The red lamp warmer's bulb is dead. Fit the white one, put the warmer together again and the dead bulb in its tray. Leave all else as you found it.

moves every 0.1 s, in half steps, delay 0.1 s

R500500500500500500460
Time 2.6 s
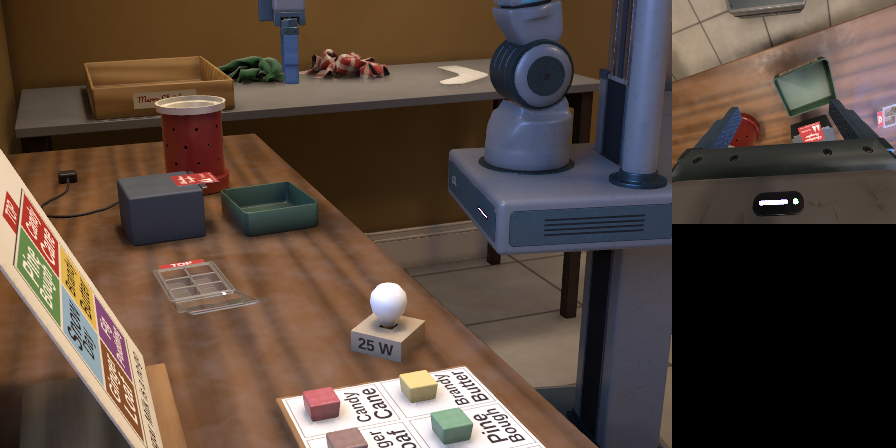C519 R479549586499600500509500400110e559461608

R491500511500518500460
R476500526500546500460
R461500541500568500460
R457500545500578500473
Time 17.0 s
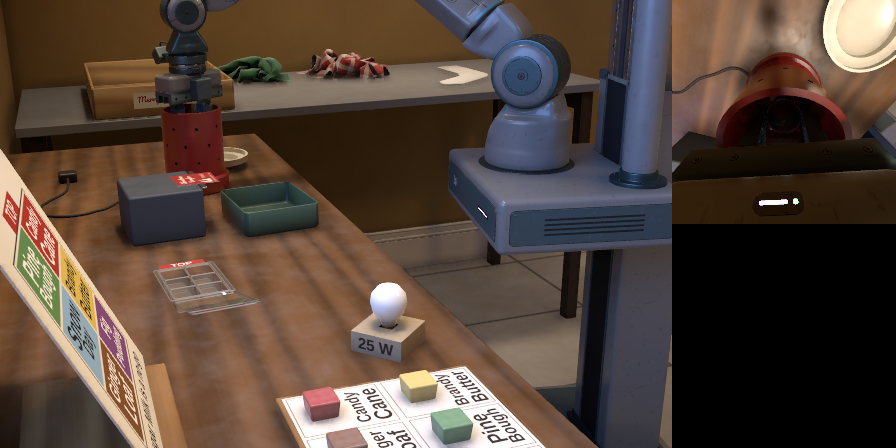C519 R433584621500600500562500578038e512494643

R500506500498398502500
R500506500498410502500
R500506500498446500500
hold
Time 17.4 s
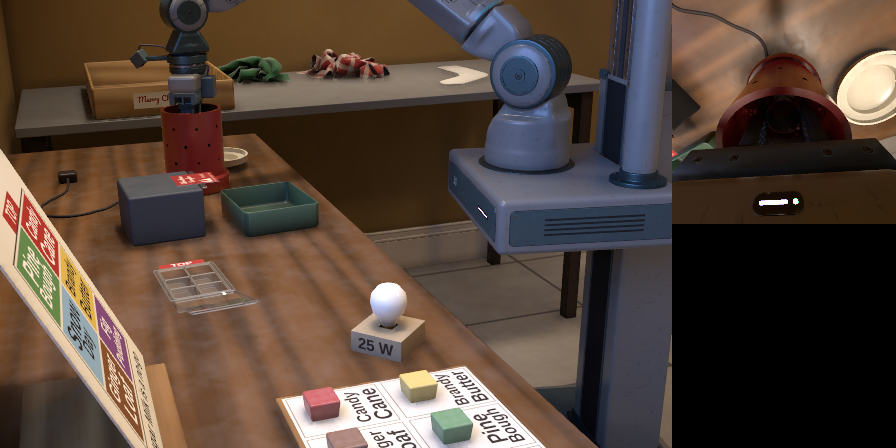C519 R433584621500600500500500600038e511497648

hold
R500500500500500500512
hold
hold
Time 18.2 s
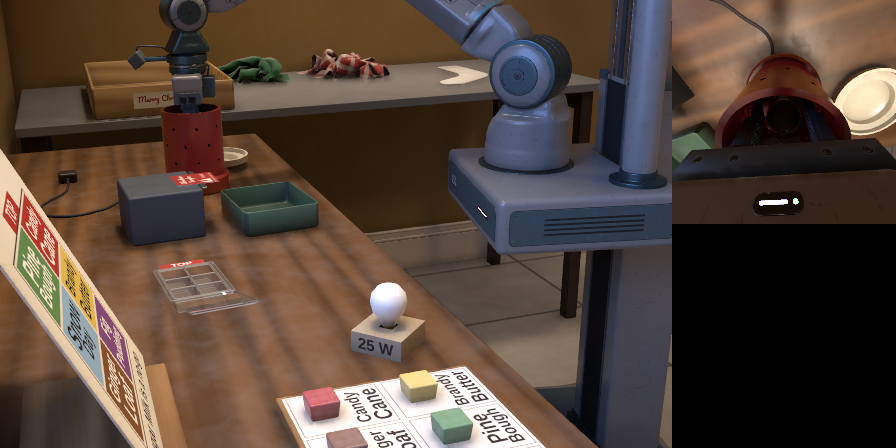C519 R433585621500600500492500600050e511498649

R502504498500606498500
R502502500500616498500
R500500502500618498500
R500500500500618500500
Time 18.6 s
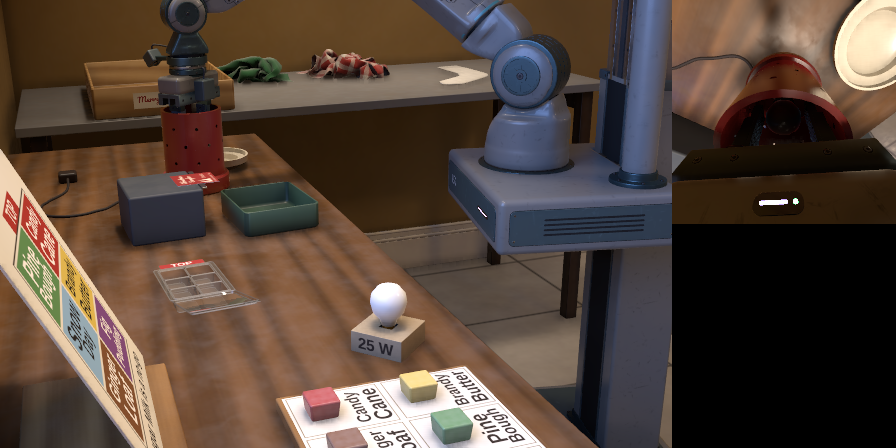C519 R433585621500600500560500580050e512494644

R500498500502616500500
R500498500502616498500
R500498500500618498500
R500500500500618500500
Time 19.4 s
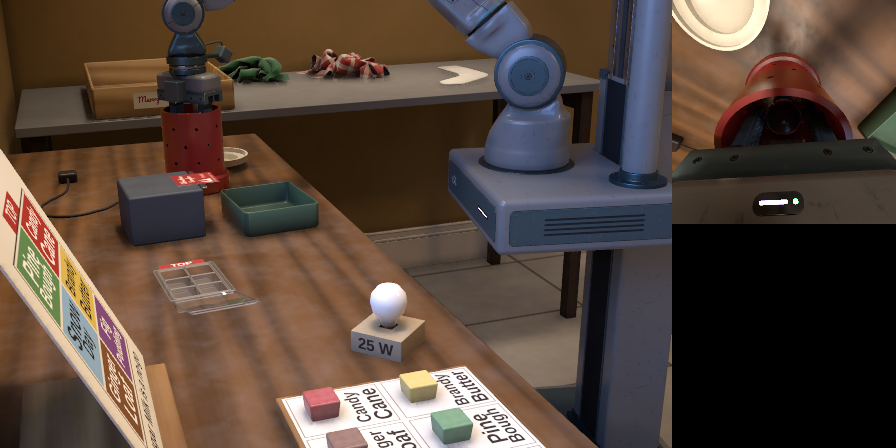C519 R433585621500600500577500436050e512489630

R500498500502616500500
R500498498502616500500
R502498500500618500500
R502500502500618498500
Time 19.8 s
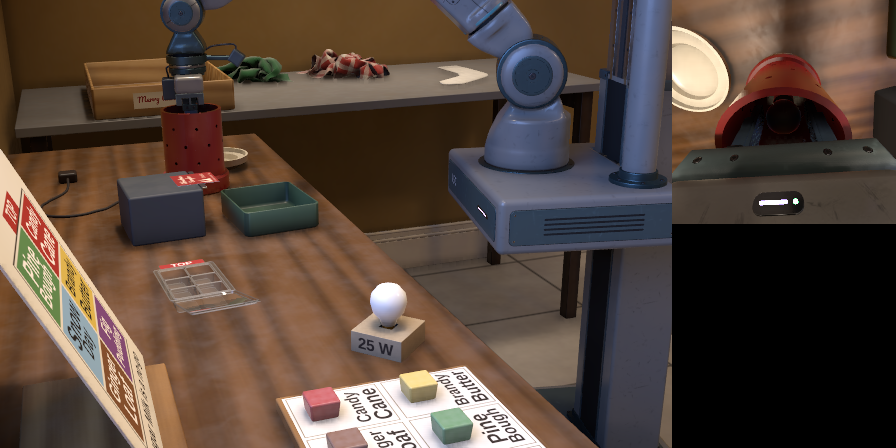C519 R433584621500600500507500400050e512487624

R500500500500616498500
R500500500502616498500
R500500500502618500500
R500500500502618500500
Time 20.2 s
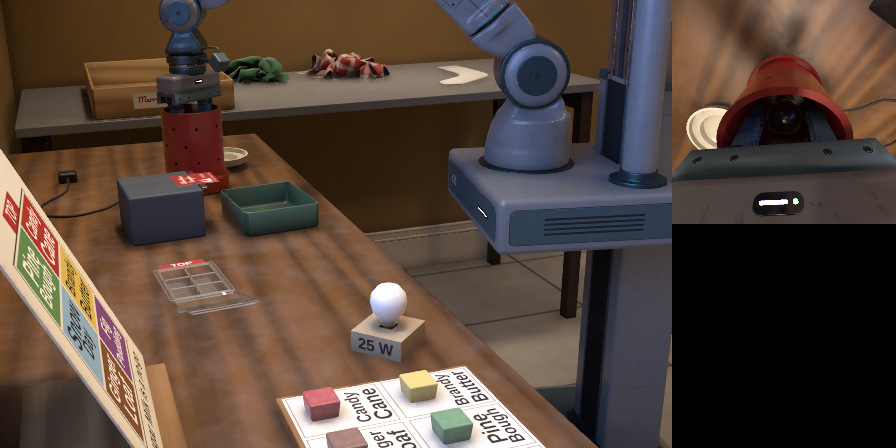C519 R434584621500600500432500426050e512487617

R500500500500616500500
R500498500500616500500
R500500500500616500500
R500500500502618500500
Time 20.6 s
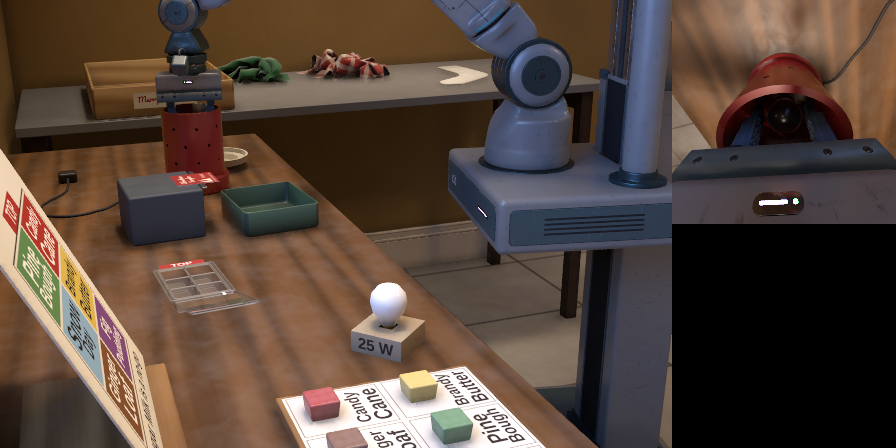C519 R433584621500600500400500498050e511487610

R500500500502618498500
R500500500500618500500e498508474
R500500500500616500500
R502500502502616500500
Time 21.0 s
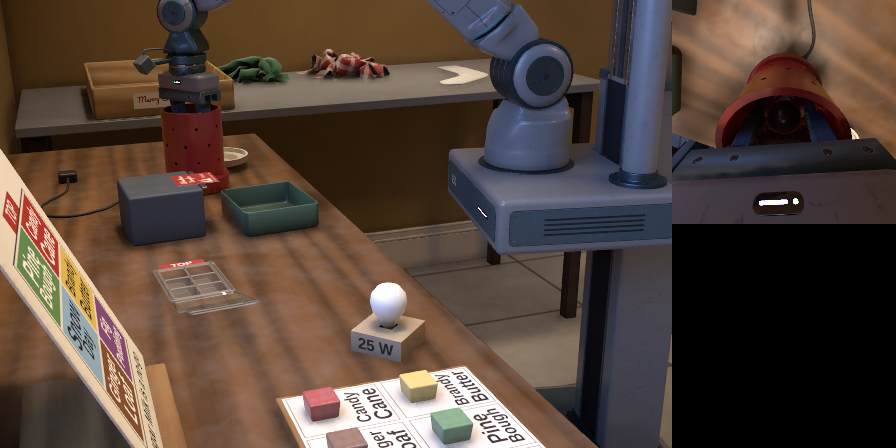C519 R433584621500600499430500572050e511489604

R500500500502616498500
R500500500502616500500
R500500500500586500500
R500500500500542500500
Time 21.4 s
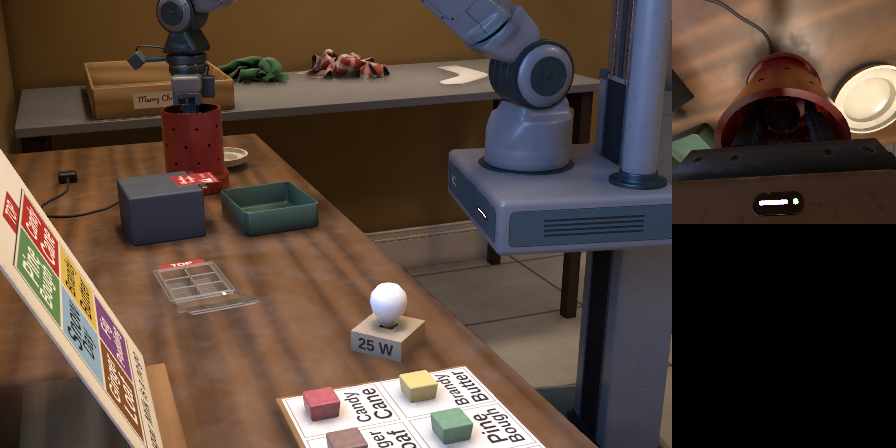C519 R433584621500600500502500600050e510491598

hold
R500500500500500500484
hold
hold
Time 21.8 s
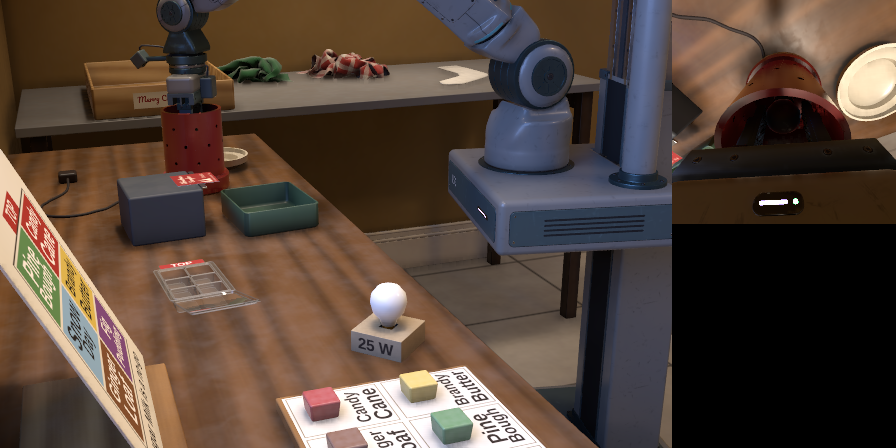C519 R433584621500600500512500599039e510492596

hold
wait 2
R500500502500488500500
R500500502500452500500
R500502502500418500500
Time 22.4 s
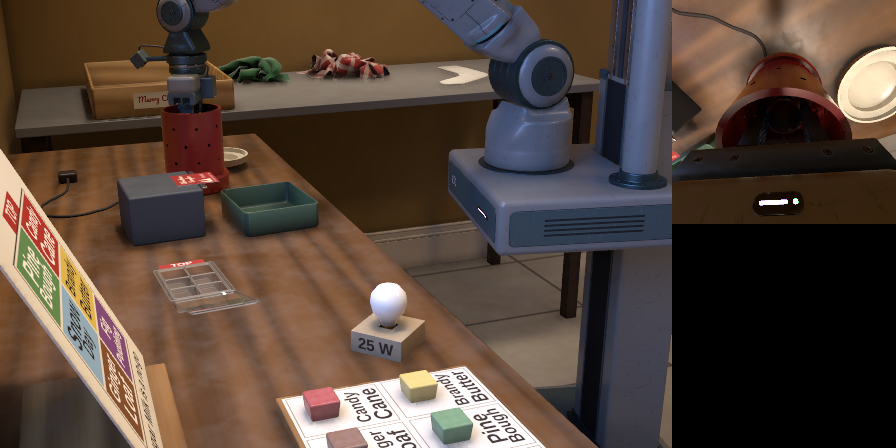C519 R433584621500600500506500600039e510491596

R500504502500400500500
R500504500498398500500
R500504500498396500500
R500504500498396500500
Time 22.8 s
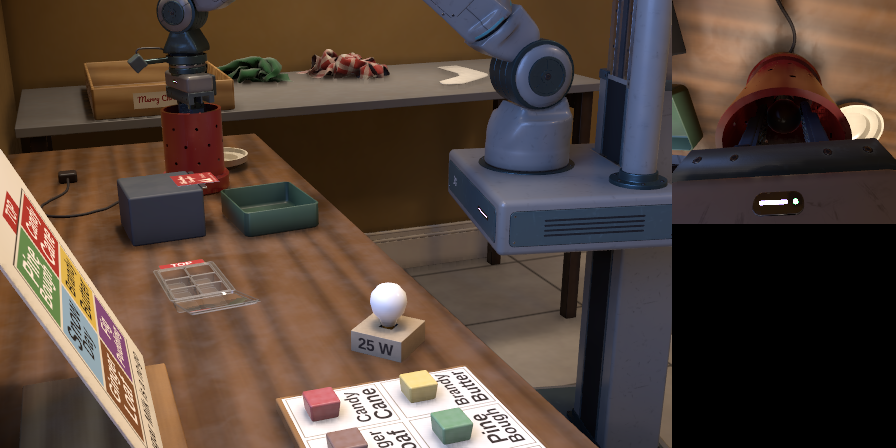C519 R433584621500600500442500581039e511490601

R500504500498396500500
R500504500498396500500
R500504500498396500500
R502504500498398500500
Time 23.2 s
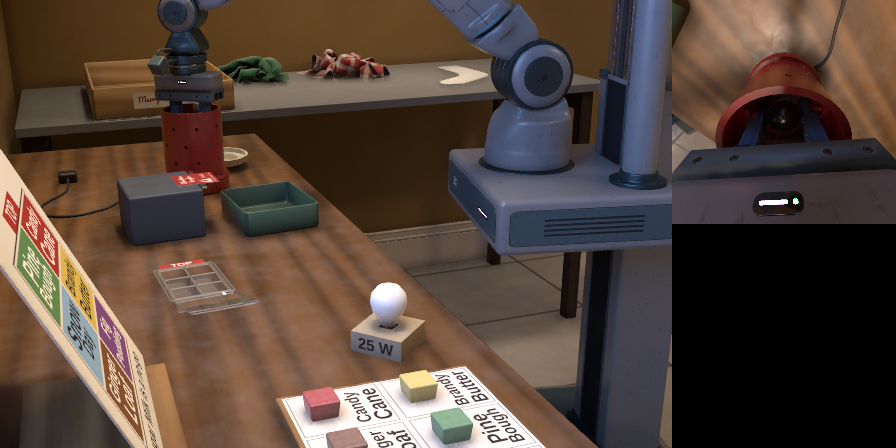C519 R433584621500600500403500523039e511488607

R502504500500398500500
R502504500500396500500
R502504500500396500500
R502504500498396500500
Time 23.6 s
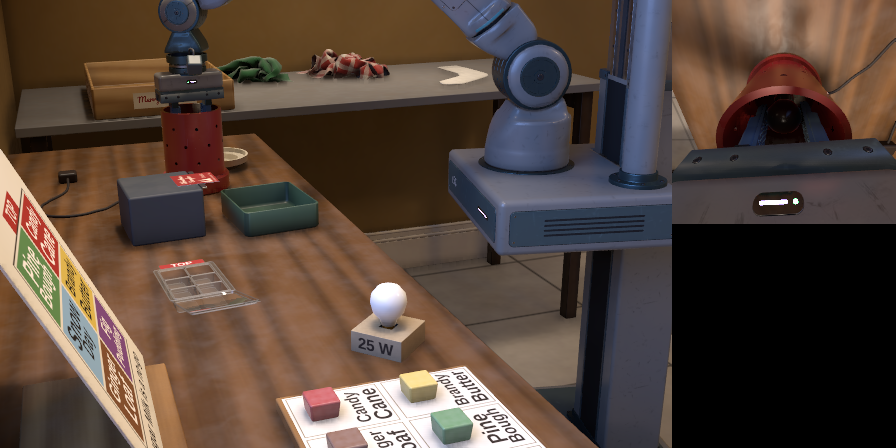C519 R433584621500600500411500453039e512487612

R502504500498396500500
R502504500498396500500
R502504500498398500500
R502504500498398500500
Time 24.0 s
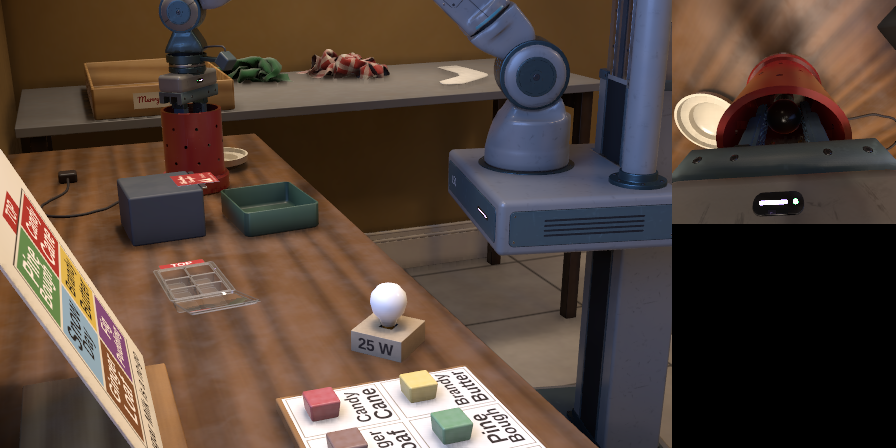C519 R433584621500600500464500407039e512487618

R502504500498396500500
R502504500498396500500
R502504500498396500500
R502504500498396500500
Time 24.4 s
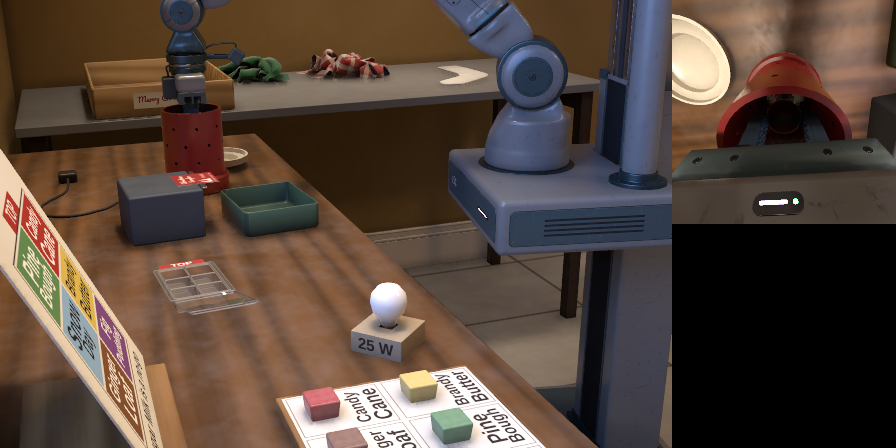C519 R433584621499600500534501406039e512487624

R502504500498396500500
R502504500498398498500
R502504500500398498500
R502504502500396500500
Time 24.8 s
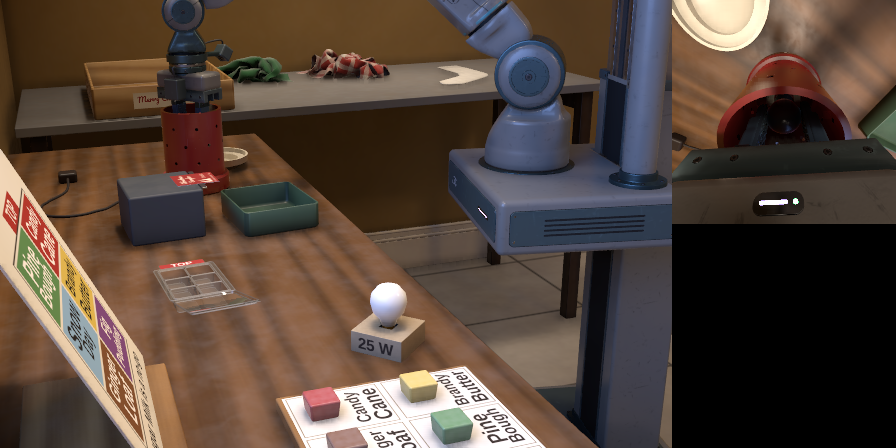C519 R433584621500600500587500451039e512488629

R502504502498396500500
R502504502498396500500
R502504502500398500500
R500504502500398500500
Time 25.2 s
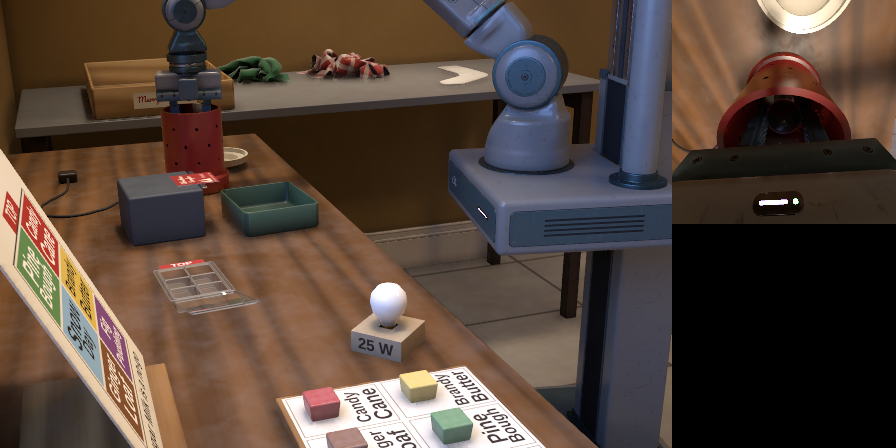C519 R433584621500600500598500521039e512490635

R500504502500396500500
R500504500498396500500
R500504500498396502500
R500504500498398502500
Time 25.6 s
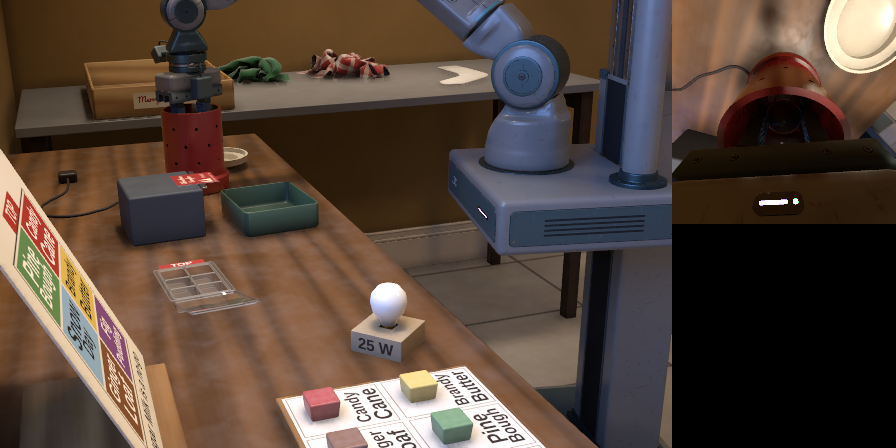C519 R433584621500600500561500580039e512493641

R500504500498396502500
R500502500498396500500
R500502500498414500500
R500502500498452500500
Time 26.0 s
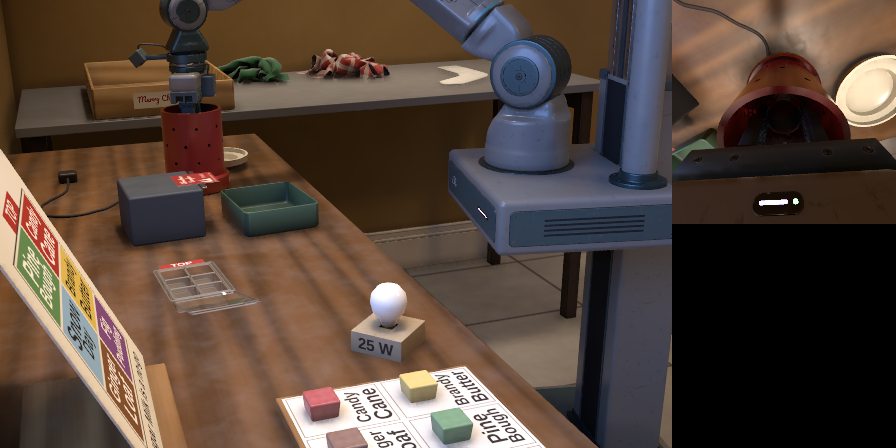C519 R433584621500600501494499600039e512496646

hold
hold
R500500500500500500511
hold
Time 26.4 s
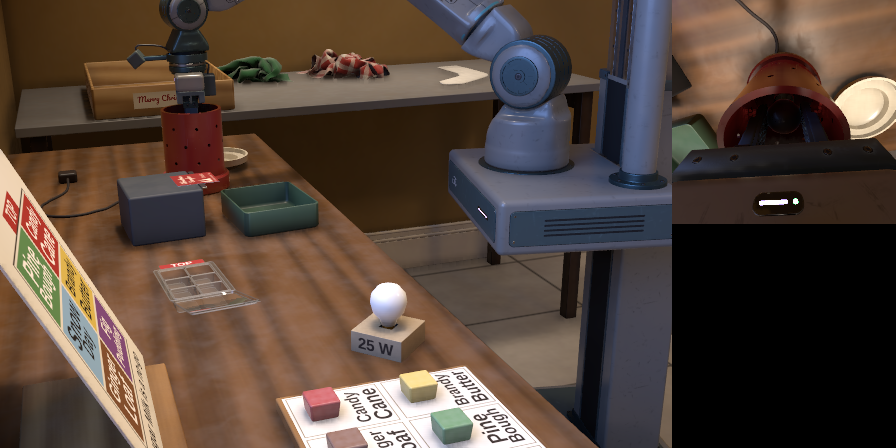C519 R433584621500600501481499598041e512497648

hold
hold
R500500500498506500500
R500502500498542500500
R500502500500584500500
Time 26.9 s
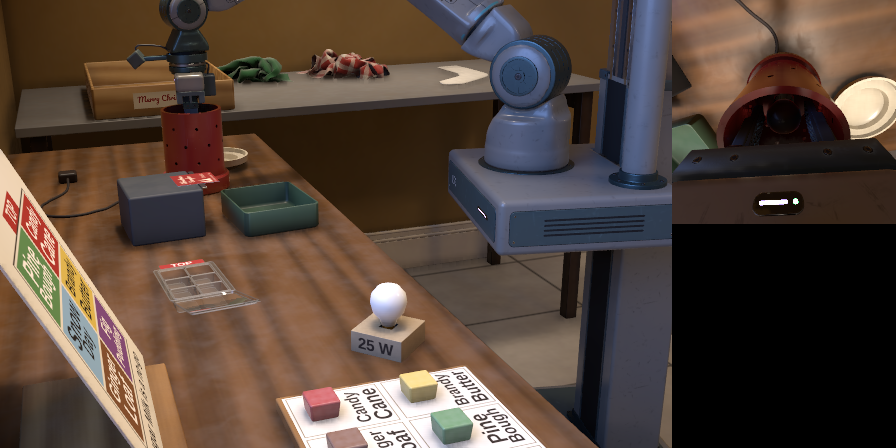C519 R433584621500600500482500598050e512497648

R500500498500610498500
R500498498500616498500
R500500502500616498500
R500500500502616500500
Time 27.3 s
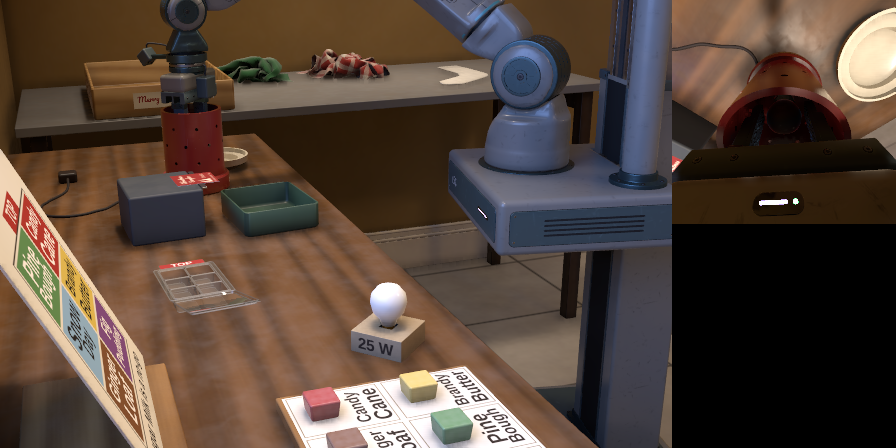C519 R433584621500600499546500589050e512494643

R500500500502616500500
R500498500502616500500
R502498500500616498500
R500498500500616498500
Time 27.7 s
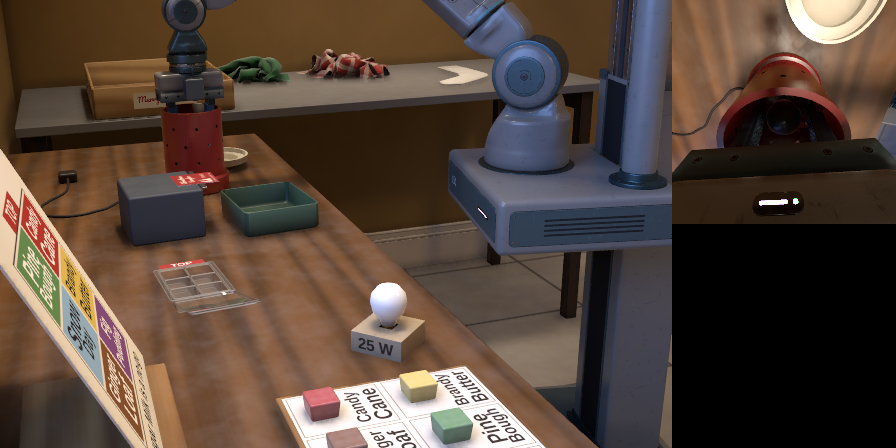C519 R433584621500600500596500528050e512490636

R500500500500616498500
R500500500502616498500
R500500500502616500500
R500498500502618500500
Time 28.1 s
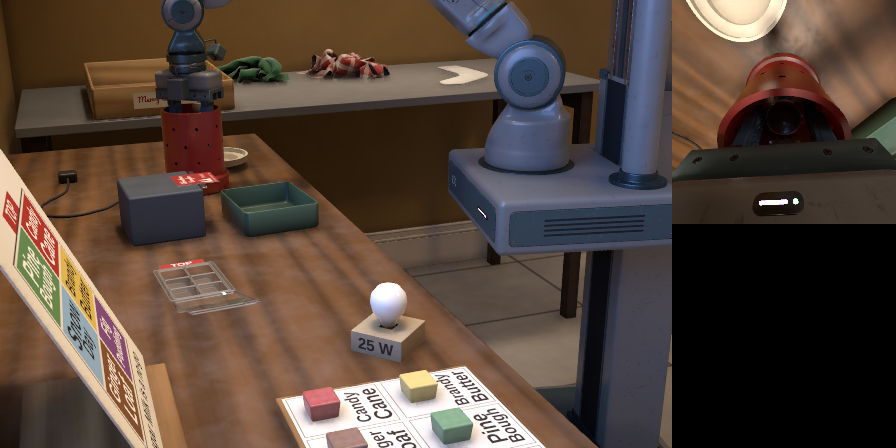C519 R433584621500600500587500450050e512488629

R502500500500618500500
R500500500500616498500
R500500500500616498500e498498476
R500498500502616498500
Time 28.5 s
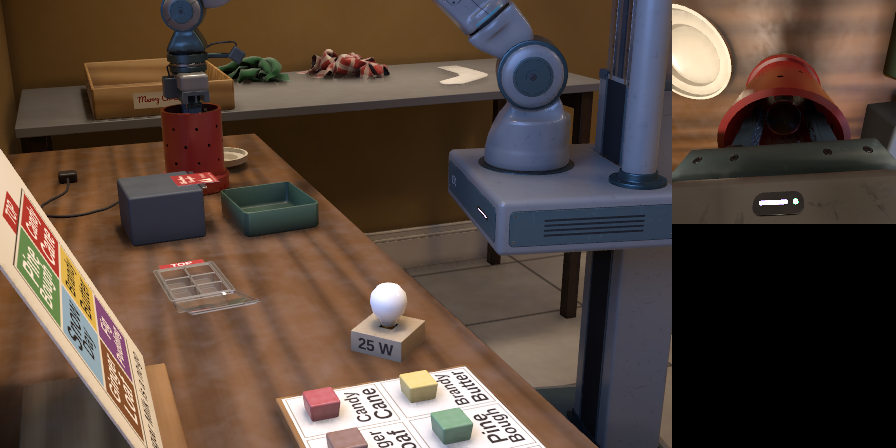C519 R434584621500600500524500403050e512487622

R500498500502616500500
R500498500502616500500
R500500500500616500500
R500500502500616500500
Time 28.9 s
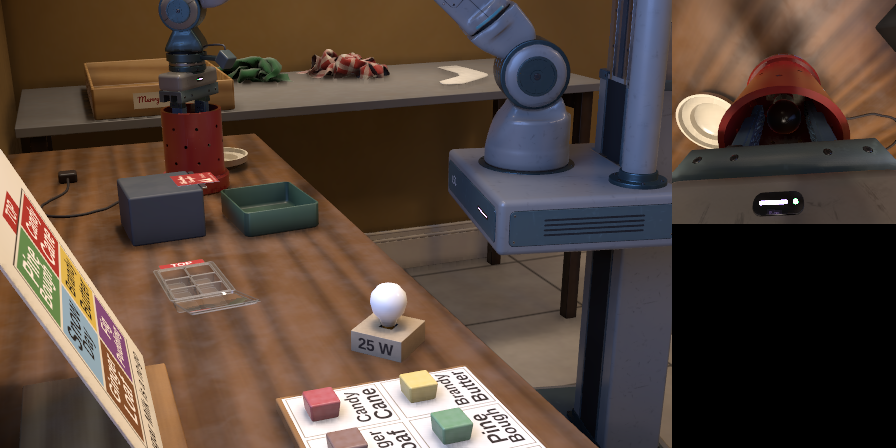C519 R433583621500600500446500416050e512487616

R500500500500616500500
R500498500502616498500
R500500500502616498500
R500500500502616500500
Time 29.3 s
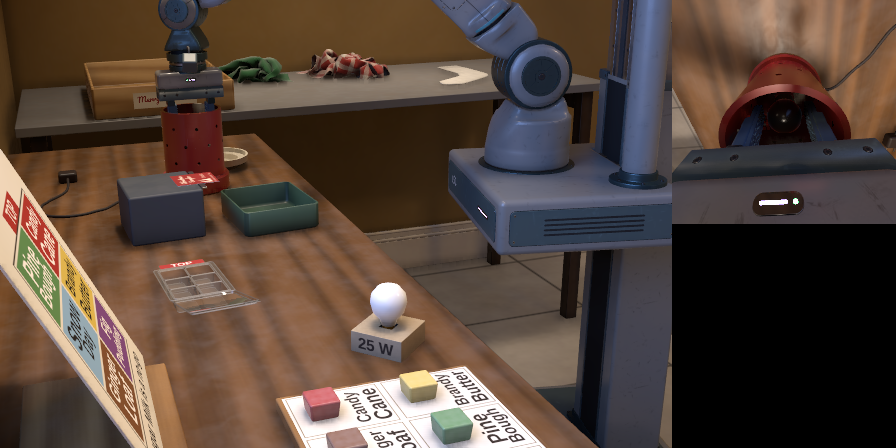C519 R433583621500600500402500480050e512487610

R502500500500618500500
R502500500500618500500
R500500502502616500500
R500500500502616500500
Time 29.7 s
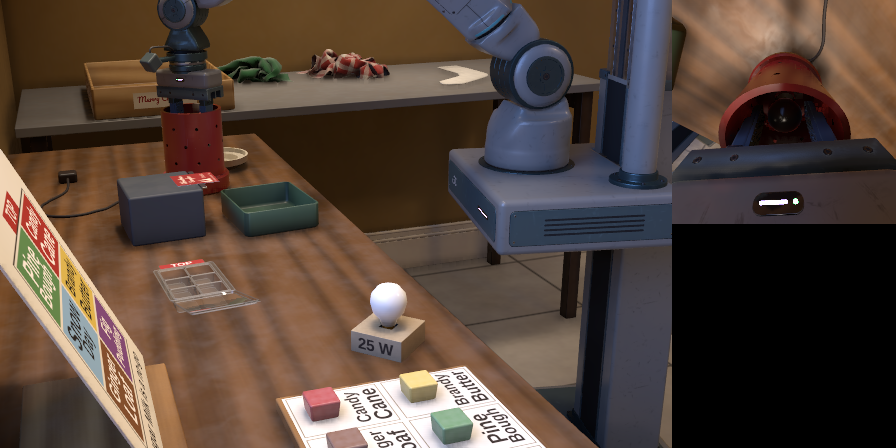C519 R434583621500600499418500558050e511489603

R500500500502616500500
R500502500500612500500
R500500500500576500500
R500500500500534500500
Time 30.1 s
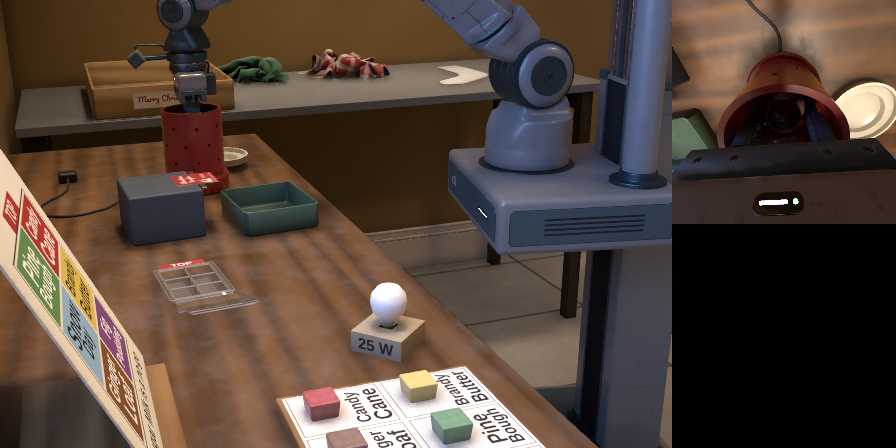C519 R433583621500600500484500599050e511491596

hold
R500500500500500500484
R500500500500498500500
hold
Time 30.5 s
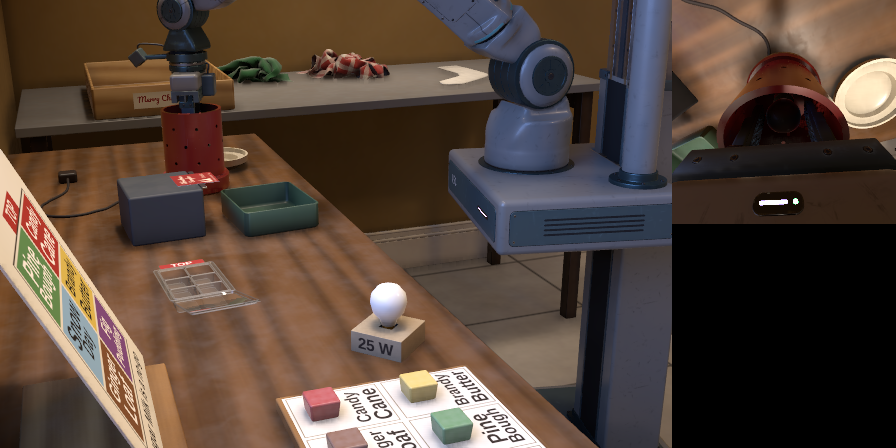C519 R433583621500600500499500600038e510491595

hold
hold
hold
R500500500500482500500
R500502500500444500500
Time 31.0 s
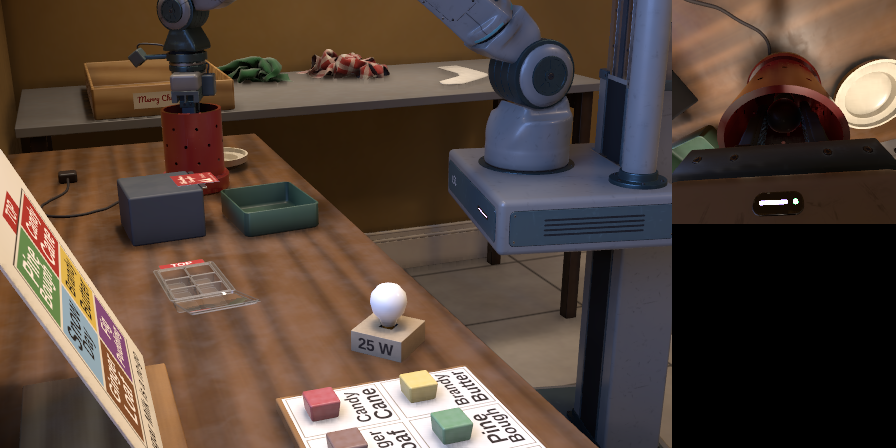C519 R433583621500600500498500600038e510491595

R500502500500412500500
R500504500498398500500
R500504500498396500500
R500504500498396500500
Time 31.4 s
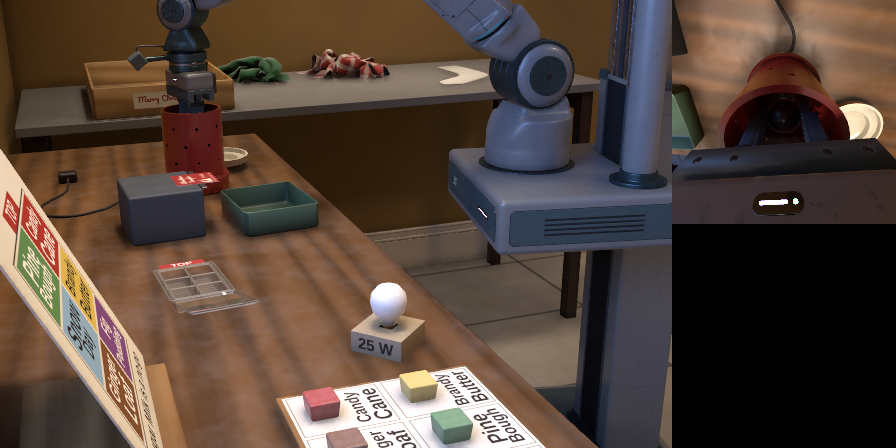C519 R433583621500600500442500582038e511490599

R500504500500396500500
R500504500500396500500
R502504500498396500500
R502504500498396500500
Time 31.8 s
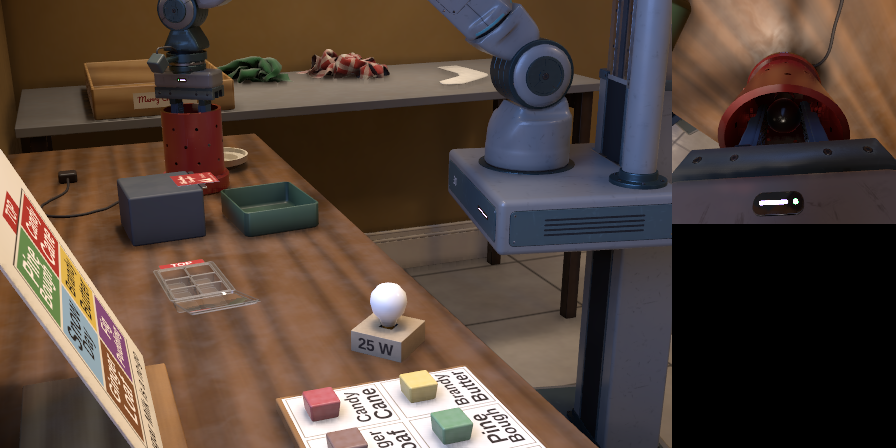C519 R433583621500600500403500524038e511488605

R502504500498396500500
R502504500500396500500
R502504500500396500500
R502504500498396500500
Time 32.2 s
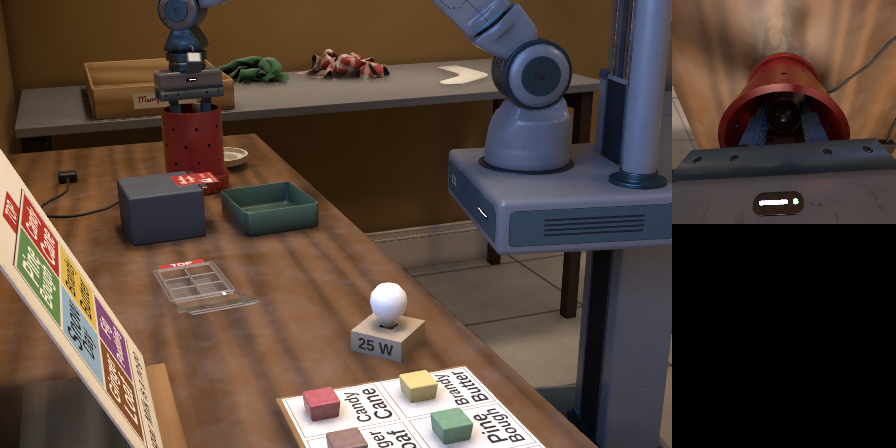C519 R433583621500600500411500454038e512487611

R502504498498396500500
R502504498498396500500
R502504500498396500500
R502502500498396500500
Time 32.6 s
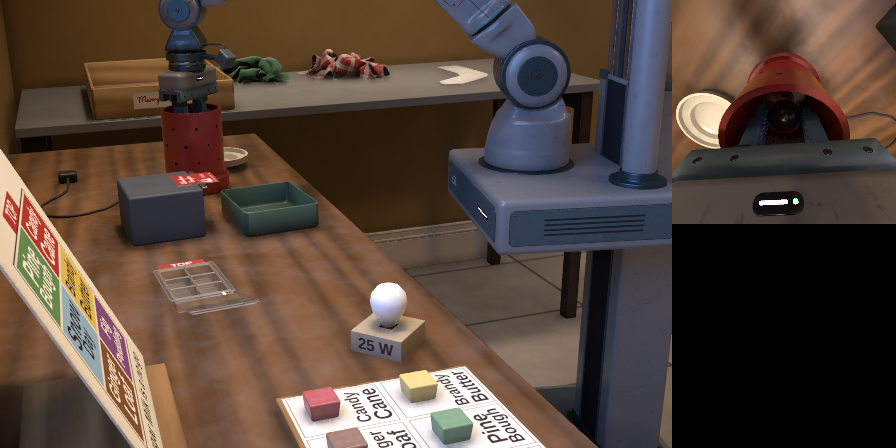C519 R433583621500600500464500407038e512487616

R502502500498396500500
R502504500498396500500
R502504500498396500500
R502504500498396500500
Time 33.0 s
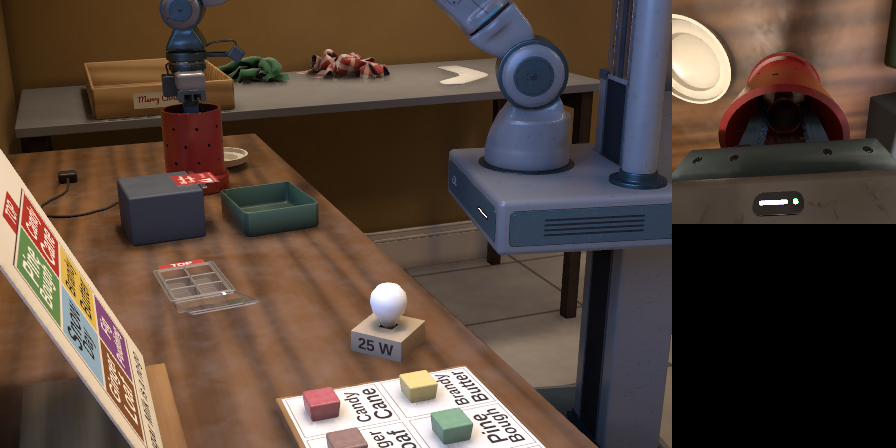C519 R433583621499600500534500406038e512487622

R502504500500396498500
R502504500500396498500
R502504500498396500500
R502504500498396500500
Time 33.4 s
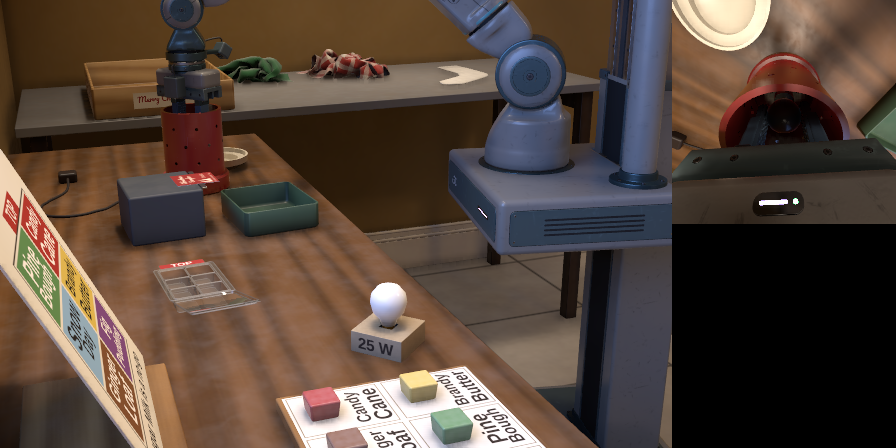C519 R433583621500600500588500452038e512488627

R502504500498396500500
R502504500500396500500
R502504500500398500500
R500504500500398500500
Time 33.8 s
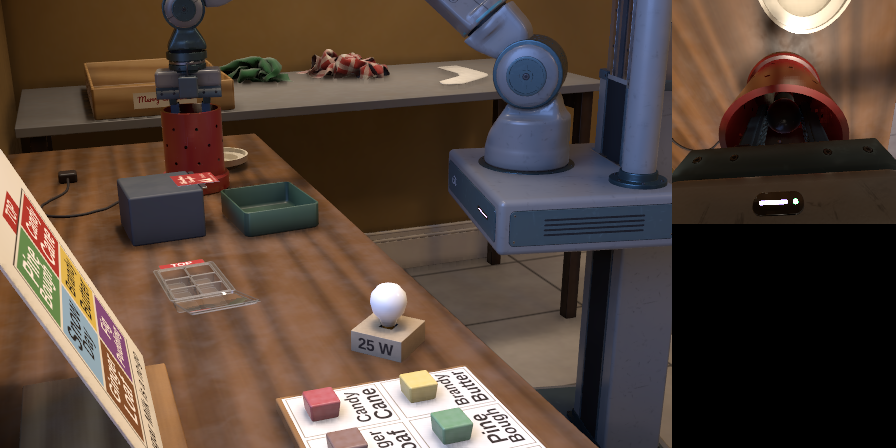C519 R433583621500600500598500522038e513489633

R500504500498396500500
R500504500498396500500
R500504500498396502500
R500504500498396502500
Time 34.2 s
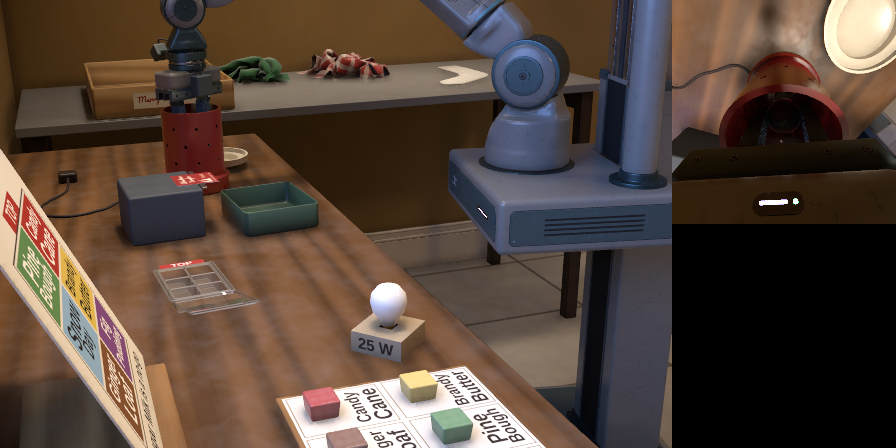C519 R433583621500600500560499580038e512492639

R500502500498396502500
R500504500498408500500
R500504500498444500500
hold
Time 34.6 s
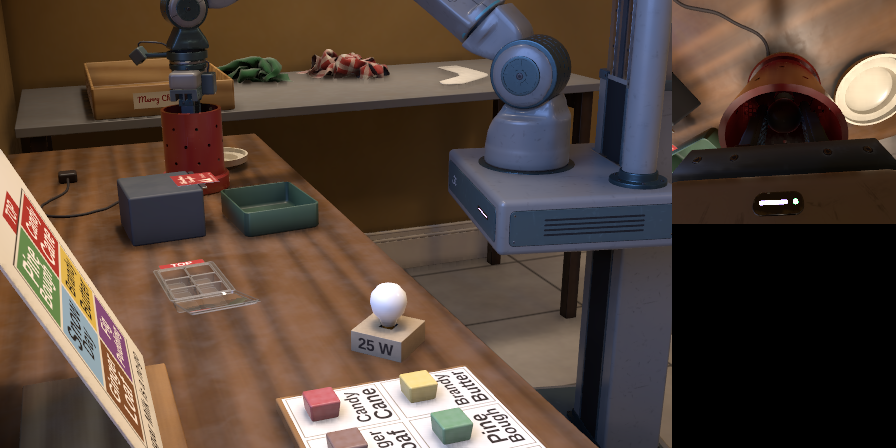C519 R433583621500600500497500600038e512494645

hold
R500496500500500500500
R500494500
hold
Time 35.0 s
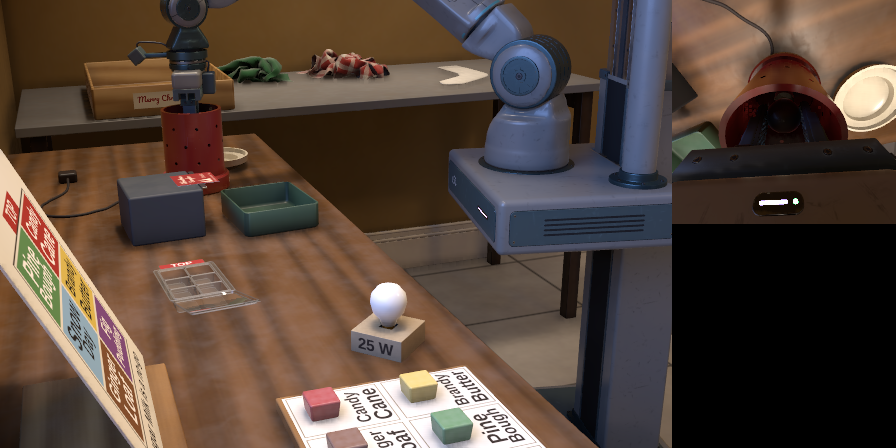C519 R433583621500600500493500600038e512495646

hold
hold
R500474500
R500444500
R500410500
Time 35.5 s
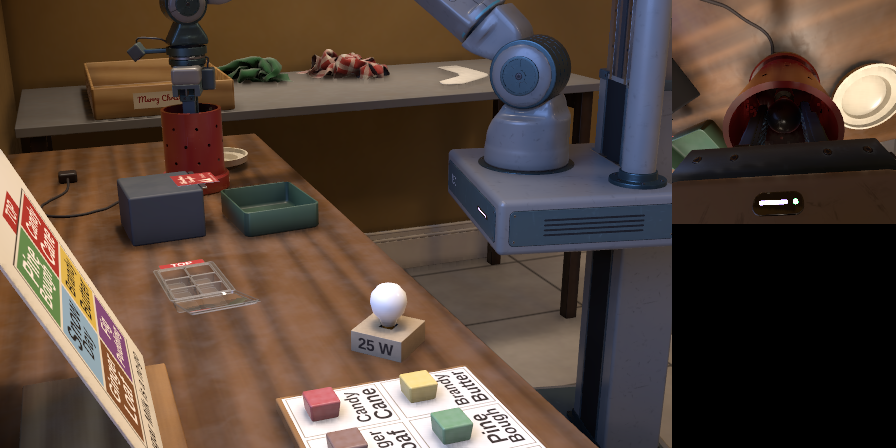C519 R433579621500600500493500600038e513494645

R502392500
R504382494
R513388481
R531418452499500510500
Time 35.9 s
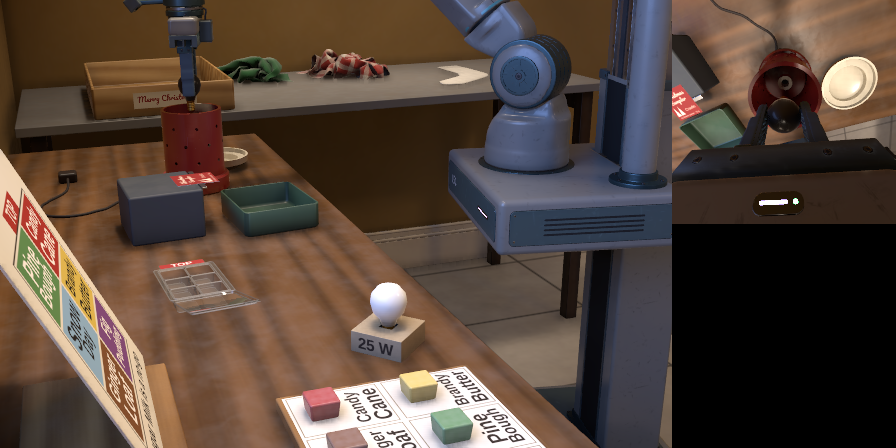C519 R434558620499600500494500600038e518488643

R549454422499498520500
R564486405498498526500
R563506401498498528500
R562526404496498528500
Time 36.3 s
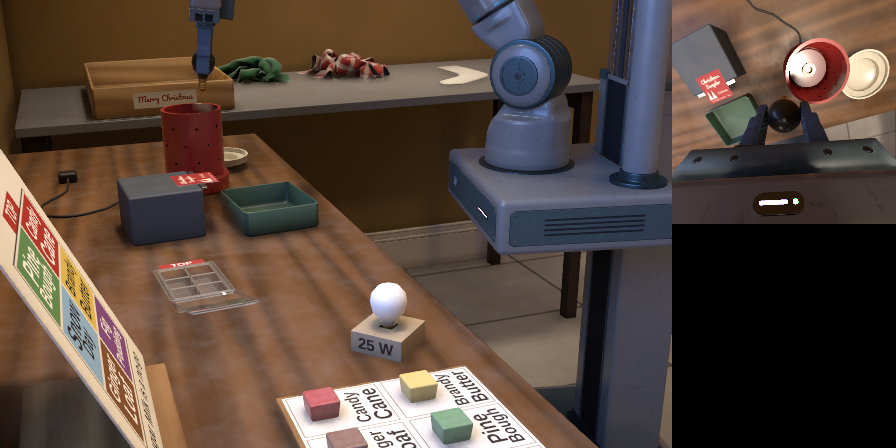C519 R444550605486599499493500600038e530476637

R560540408498498528500
R558556412498498526500
R554566416498498524500
R551572422496498522500
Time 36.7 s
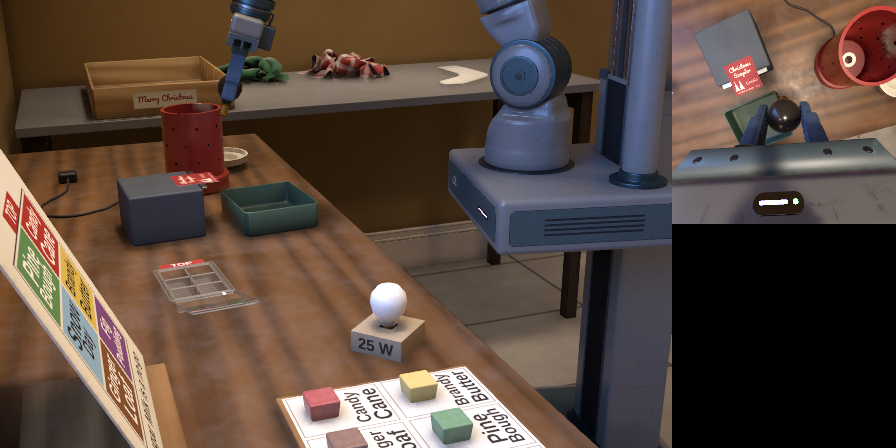C519 R455559586467594498491499600038e543467628

R545574431497500520500
R536564443497500516500
R525548458499498512500
R513524479
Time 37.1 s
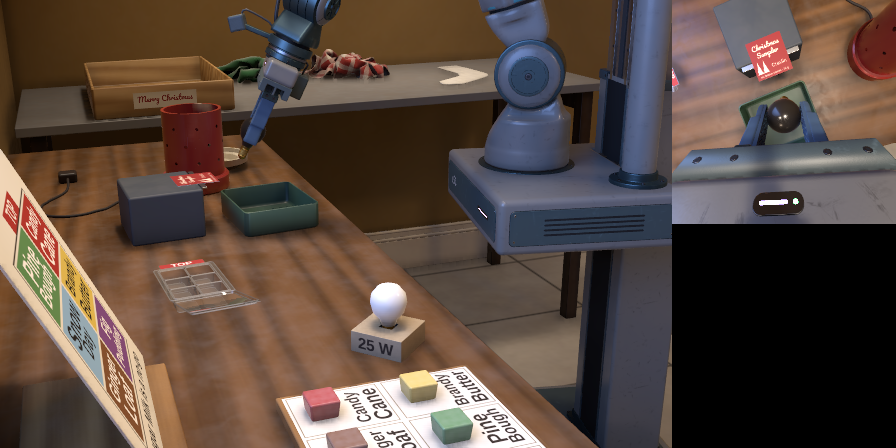C519 R463572573455589496491500600038e545465617

R506510494
hold
hold
hold
R500524502
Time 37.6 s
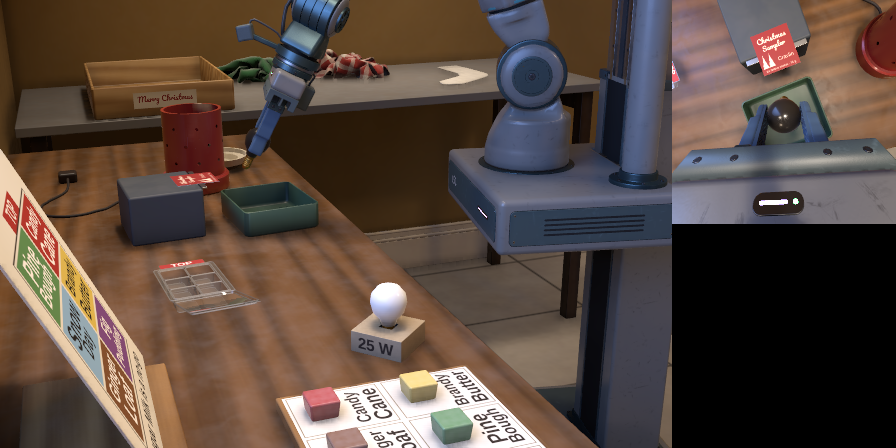C519 R465575572453588495490500600038e544465614

R502550502
R504570502
R504570502e456522479
R506560504
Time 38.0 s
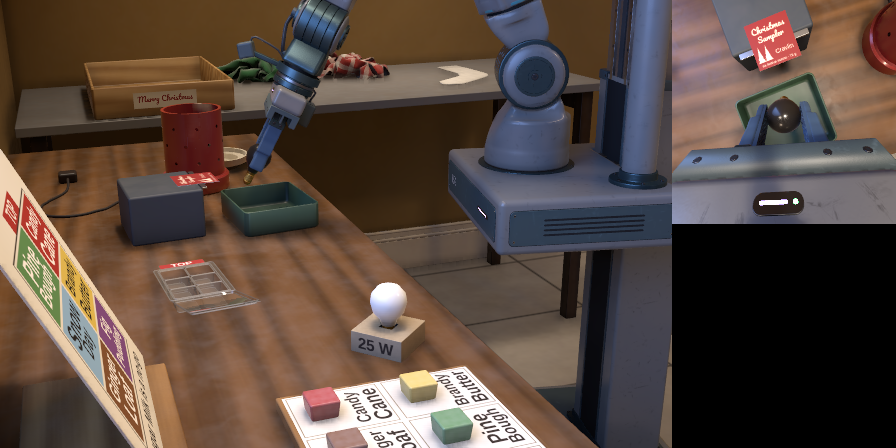C519 R465583572453588495490500600038e539467612

R504548504
R510534501
R514526501
R516522501
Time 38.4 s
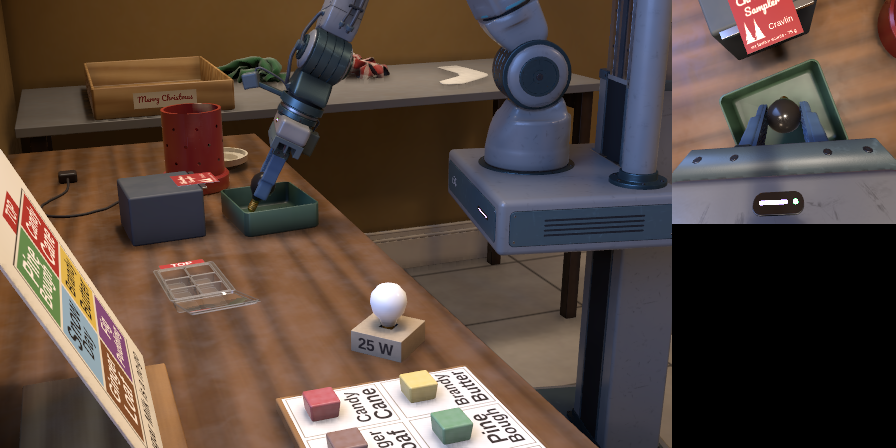C519 R466593572453588495490500599038e533471608

R518522501
R518524503
R514522503500500500514
R510514503
